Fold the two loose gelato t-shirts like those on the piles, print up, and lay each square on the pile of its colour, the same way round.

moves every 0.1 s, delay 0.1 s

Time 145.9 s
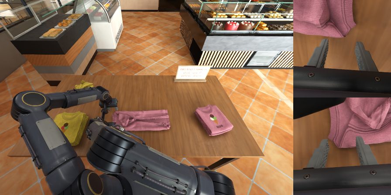C548 R441683348506587548600494498047e478579277 L439684382506598520400507498047e400584315 E500549

R498507500500499500500 L503506500
L501502499500501500500
R501499499 L501499499
hold
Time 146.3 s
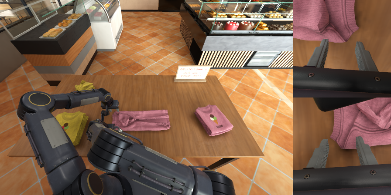C548 R440688348506587548600493500047e477583278 L439688383506598519400506500047e401587317 E500549

hold
hold
R502499499
hold
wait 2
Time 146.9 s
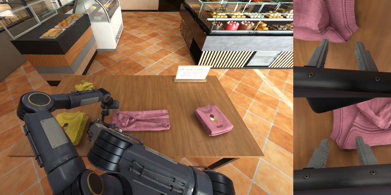C548 R440687348505587548600494500047e477582278 L439688383506598520400506500047e401587317 E500549

R501502499 L500503499
R502506500500500500503 L500506499500500500503
R502510501 L500510499
R502511502500500500505 L500511500
R501511502 L501512500
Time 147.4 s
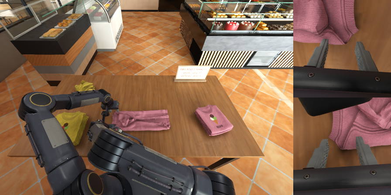C548 R440690348506587548600493500047e476584279 L439691383506598519400506500047e401588317 E500549

R502511501500500501506 L501511500e499511503
R502511501 L500510499e498510502
R502508501 L500507499e499507502
R501504500 L500503499e500505502
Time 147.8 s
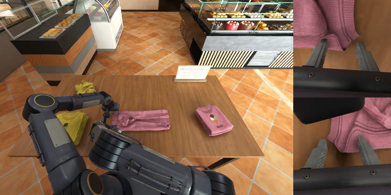C548 R441695349505588548600494500053e475588280 L439696383506598519400506500050e401592319 E500549

L501501499
hold
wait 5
R502500499500500500494 L501500499500500501495
R503500499500500500487 L502500499500500501489
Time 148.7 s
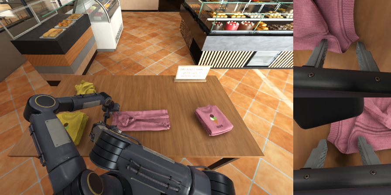C548 R441696350505587548600494500053e475589280 L439697383506598520400506500050e400593319 E500549

R503500499 L503500499
R504500499500500500480 L504500499500500500482
R505500499 L504500499
R505500499500500500483 L505500499500500500476
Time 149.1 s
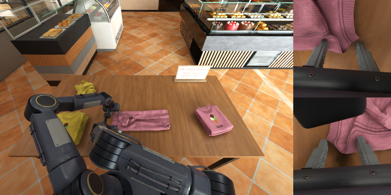C548 R442696350506587548600494500043e475588280 L440697383506598520400506500049e401593319 E500549

R504500499 L505500499
R503500499500500500493 L504500499500500500490
R504500499 L503500499500500501493
R504500498500500501493 L504500499500500501490
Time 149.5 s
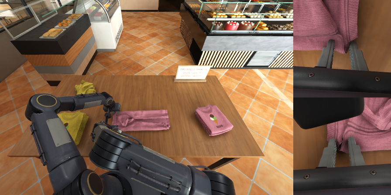C548 R443696350506587548600493500020e475588280 L441697383506598520400506500026e401593320 E500549

R505500499 L505500499500500500490
R505500499500500500495 L504500498500500500490
R504500499 L504500498
R504501498500500500495 L505500499
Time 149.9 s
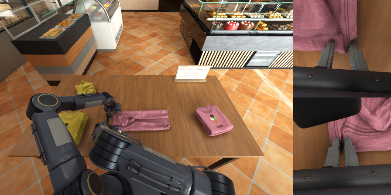C548 R444696350505587548600494500007e476587280 L442696383506598520400506500025e402593320 E500549

R505501498 L505500499
R505500499 L504500499500500500490
R505500499 L503500499500500500492
L503500499500500500494
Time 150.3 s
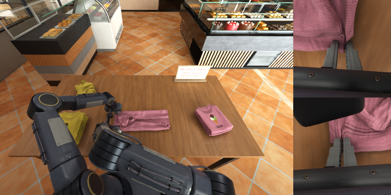C548 R445695350505587549600494500004e476586280 L443696383506598520400506500013e403592321 E500549

hold
hold
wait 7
R505497499500500499500 L504497499500500499500
R508492499500500498500 L508493499500500498500
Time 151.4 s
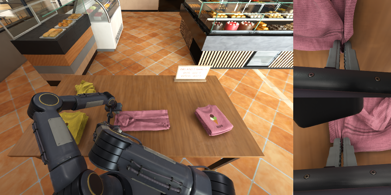C548 R446695350505587549600494500004e476586280 L444696383506598520400506500007e403592321 E500549

R512487499500500498500 L512487499500500498500
R514482499500500498500 L516482500500500498500
R518479499 L520478500
R521478499500500501500 L521478500501500501500
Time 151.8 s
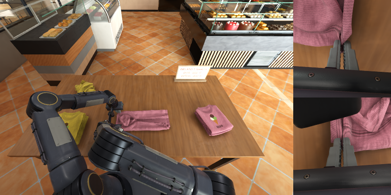C548 R450691350508587549600491500004e478581279 L448691383509598519400509500005e404590320 E500549

R523478500 L523478500
R523478500500500502500 L523478500500500502500
R522479500 L523479500
R523479500500500501500 L523479500500500502500
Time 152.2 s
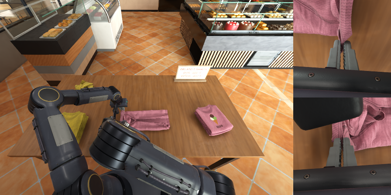C548 R459682350506587549600493500004e483571278 L457683383507598520400508500005e409584321 E500549

R523479500500500502500 L523479500500500502500
R524478500 L523478500500500502500
R523478499500500502500 L522478500500500502500e513493503
R522477499500500502500 L522477500500500503500e514493503
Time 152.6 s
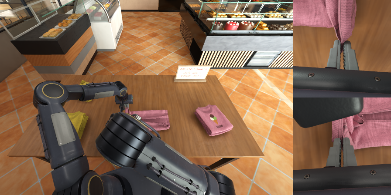C548 R468673350504587548600495500004e489561277 L466674384505598520400505500005e415579323 E500549

R521477500500500503500 L521477500500500503500
R521477500500500503500 L522476500500500503500
R522477500500500503500 L521477500500500503500
R522478500500500502500 L522478500500500503500
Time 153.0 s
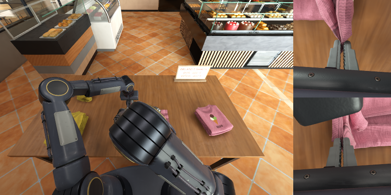C548 R478663350500588548600500500004e501550277 L476664384500598520400500499005e424575324 E500549

R523480500500500503500 L524480500500500503500
R525483500500500503500 L525483500500500503500
R528489500500500504500 L527489500500500504500
R529496500500500504500 L529496500500500504500
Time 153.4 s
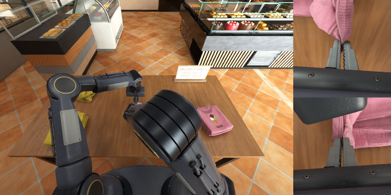C548 R486656351497587548600503500004e510544277 L484657384497598519400497500005e430573325 E500549

R528504500500500505500 L529505500501500505500
R527510500500500506500 L528510500501500505500
R525515500500500505500 L525515500500500505500
R522518500500500505500 L523518500500500505500
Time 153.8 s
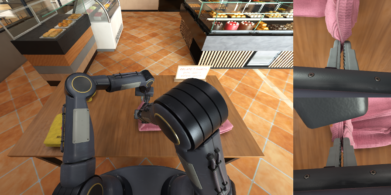C548 R498657351491587548599510500004e518541280 L496658385490597520401490499005e442575329 E500549

R520521500500500504500 L520521500500501504500e525518509
R519522499500500504500 L519521500501501504500e523519508
R516521499500500503500 L516521500501500503500
R513519499500500503500 L514519499500500503500
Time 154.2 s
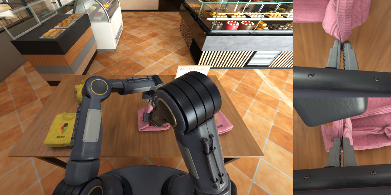C548 R506666351486586548599516500004e519544289 L505666385484597520401483500005e453582332 E500549

R509515499500500502500 L509514499500500502500
R507511499 L507510499
R503504499500500501500
R501501499 L501501499
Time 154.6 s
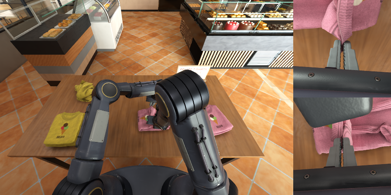C548 R511673351483586548598519500004e518549296 L509673385481596520402480500005e460587333 E500549

hold
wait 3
R499499499 L499499499
hold
hold
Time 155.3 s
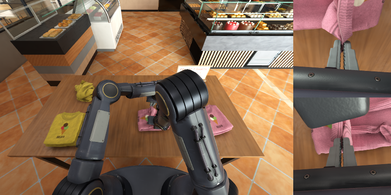C548 R511673351483586548598520500004e519549296 L509673385481596520402481500005e460587333 E500549

R499500499
hold
hold
R500499499
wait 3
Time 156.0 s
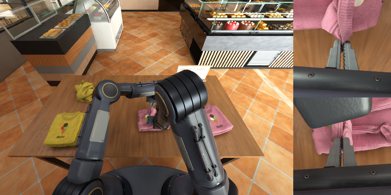C548 R510673351483586548598520500004e518549296 L509673385481596520402481500005e460587333 E500549

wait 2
R504503499500500501500e500503505 L504503499500500502500
R508506499500500503500e503506511 L508507500500500503500
R512510500500500504500e508508518 L513511500500500504500
R513512500500500505500e513510521 L514511500500500505500
R514513499500500505500 L515512499500500505500
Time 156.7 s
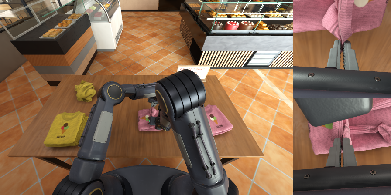C548 R513675352480585548597523500004e520551300 L512676385478595520403477500005e465590334 E500549

R514513499500500505500 L515513500501500505500
R514513499500500506500 L515513500501500505500
R514513499500500506500 L515513500500500505500
R514513499500500506500 L515512500500500505500
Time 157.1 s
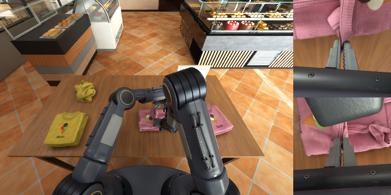C548 R519681352474584548595530500004e525555309 L518682386471593520405470500005e476597333 E500549

R514513500500499506500 L515512499501500505500
R514513500500500506500 L515513499501500505500
R514512500500500506500 L515513500500500504500
R512511499500500505500e516516516 L512511500500500503500
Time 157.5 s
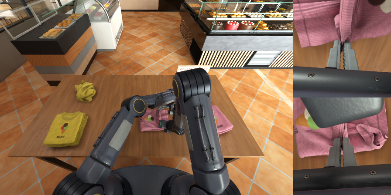C548 R525687352467581548592538500004e534561318 L525687386464591520407463500005e487607329 E500549

R509509499500500504500 L509508499501500503500
R505504499 L504504499
L501501499
L499499499500500500500
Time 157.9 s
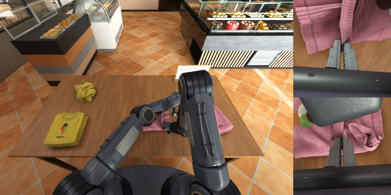C548 R529690352462579548590543500004e539567323 L529691386460589520409459500005e495615325 E500549

L499499499
hold
hold
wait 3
L498499499
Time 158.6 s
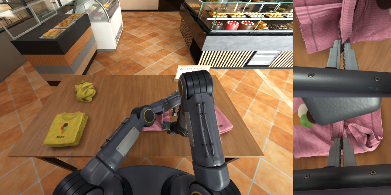C548 R529690352462579548590543500004e539566322 L529691386460589520409459500005e496616325 E500549

hold
hold
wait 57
L501499499
R500499499501500500500 L503499499501501499500
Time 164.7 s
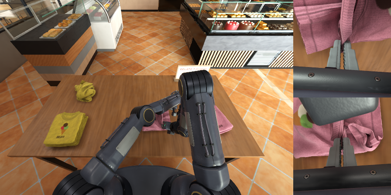C548 R529690352462579548590543500004e539566322 L529691386460589520409459500005e496616325 E500549

R501499499 L505499498502501499500
R502499499501500500500 L505499499502501499500
R502499499502501500500 L507499499502501499500
R502499499 L507499500502501499500
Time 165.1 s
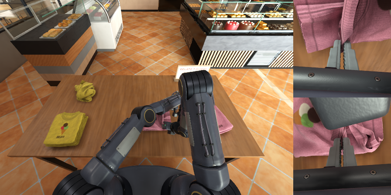C548 R530690352462579549590543500004e539567323 L531691386461589522408460500005e496615324 E500549

R501499499 L506499499502501499500
R501498499 L504499499
hold
hold
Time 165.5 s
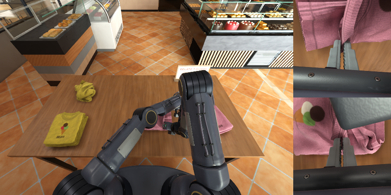C548 R531690352463578550590543500004e539567323 L534691386462589524408461500005e498616323 E500549

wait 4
R499500499
hold
hold
R499499499
hold
hold
hold
R497499499501500500510 L497498499
R496498499501500500511 L496498499501500500509
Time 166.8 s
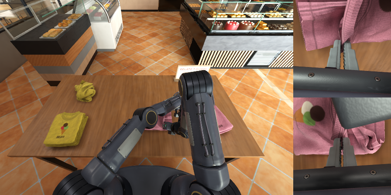C548 R531690352463578550590543500004e539567323 L534691386462589524408461500005e498616323 E500549

R495497499 L495497499
R495497499500500501518 L495498499500500500517
R495497499 L495497499
R496498499 L495498499
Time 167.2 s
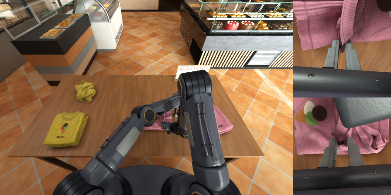C548 R529689352462577551590544500022e538566322 L532690386462589525408461500017e496614324 E500549

R496498499
R498499499
R502499499500500499500 L502498499
R506498499 L505498499501500499500
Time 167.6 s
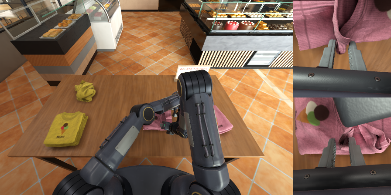C548 R528689352462577551590544500022e538566322 L531690386462589525408461500022e495613325 E500549

R510497499501500499500 L510498498502501498500
R514496499501500498500 L513497498502501497500
R516494499501501497500 L514495498501501497500
R516492499501501496505e501493495 L513493499501500496505
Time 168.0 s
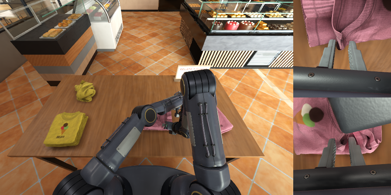C548 R533688352464578552591542500022e540565322 L536689386465590527407464500022e497613324 E500549

R515491499501500494500 L512491498501500494500
R514490500500500493510 L510489498501500493510
R512487500500500492500 L508487498500500493500
R510486499500500491518 L506485498499500493511
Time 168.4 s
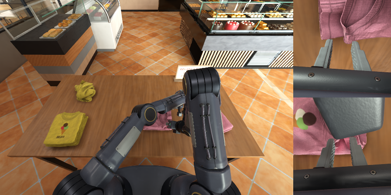C548 R540683352472581552595532500032e540559317 L541685386473592527404472500032e497609324 E500549

R507484498499500490500 L504483498498500491500
R504484497498500489508 L501482498496499491508
R502485497497500489500 L499482498496499491500e481488510
R502487498497499490503 L498484498496499493504
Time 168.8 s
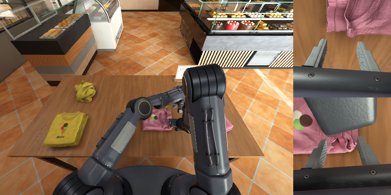C548 R542678351483585550598520500052e537553311 L543679385483596524402483500051e492604326 E500549

R501489499498500492500 L498488498497500494500
R501492499499500495500 L499492498498500496500
L499495498
R500498499500500499500
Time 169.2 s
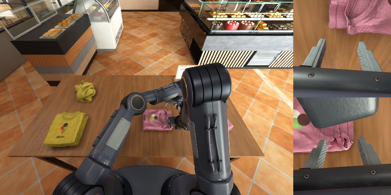C548 R543674351491587548599510500055e534548304 L543675385490597520401490500055e486600329 E500549

L499499499
hold
R499500499500500500515 L498500499500500500515
R498502500 L498502500
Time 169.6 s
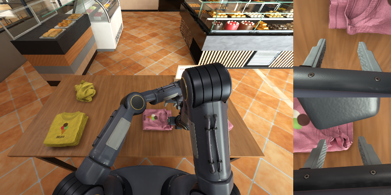C548 R543674351491587548600510500055e534548303 L542674385490597520401490500055e486599329 E500549

R496505502500500500529 L497505500500500500525
R494509504 L496509500
R493513505 L496513500500500499500
R493516505e482518515 L496516500
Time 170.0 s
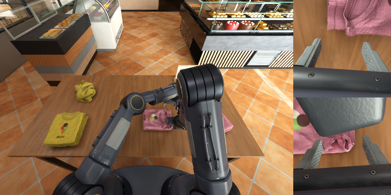C548 R542677353491587548600510500077e532550305 L541677385490598520401490500078e485600330 E500549

R494516504 L496517500
R496516502 L497517500
R498517501 L499517499
R499518500 L500518499
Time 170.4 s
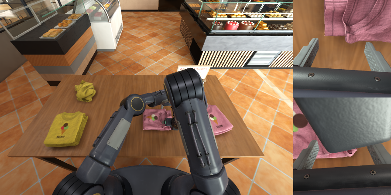C548 R540684354491587548600510500084e525557311 L540685386491598520400491500080e485604330 E500549

R499518499 L499517499
R499518499 L499517499
R499517499 L499516499
R500513499 L500513499
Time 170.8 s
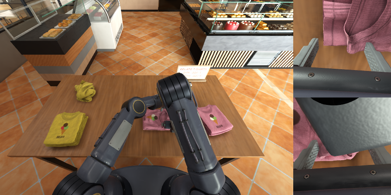C548 R540692354491587548600510500084e521566316 L540693386491598520400491500080e486609330 E500549

R500509499 L499509499
L499504499
hold
R499500499
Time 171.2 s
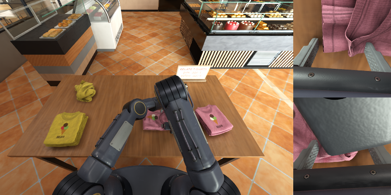C548 R540695355491587548599510500084e520570319 L540696386491598520400491500080e487612330 E500549

hold
R499500499500500500493 L500500499500500499493
L499500499
R498500499500500500486 L498500499500500500486
R496499499 L497500499
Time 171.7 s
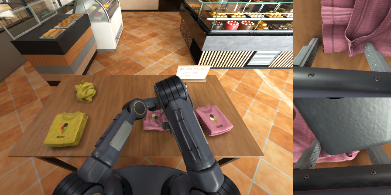C548 R539695355491587548599510500070e519570319 L540696386491598520400491500080e486611330 E500549

R496499499500500500492e493502498 L496500499500500500479
R495499499e493502498 L495499499
R496500499500500499493e495502498 L496500499500500499493
R495500499 L495500499
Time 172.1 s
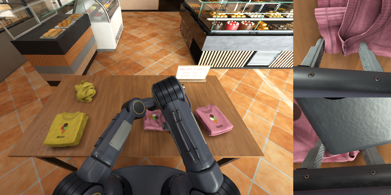C548 R538695354491587548599510500056e517571318 L539696386491598520400490500053e485611331 E500549

R495500499500500500492 L496500499500500499493
R495499499 L495500499
R496500499500500500493 L495500499500500500493
R496500499 L495500500
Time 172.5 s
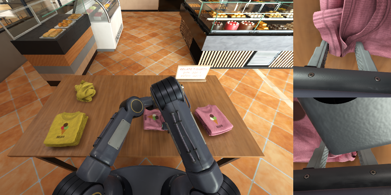C548 R536695354491587548599510500041e516570317 L537696386491598520400491500040e483609332 E500549

R496500499500500499493 L496500499500500500493
R495500500 L495500499
R495500500500500500492 L495501499500500500493
R495500499 L495501500
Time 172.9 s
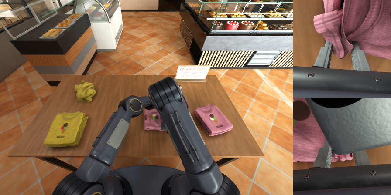C548 R534695355491587548600510500027e515570317 L536696386491598520400491500026e482609332 E500549

R496500499500500500492 L495501499500500499493
R495500499 L494501499
R496500499500500500492 L495501499500500500492e495504503
R496500499 L495501499
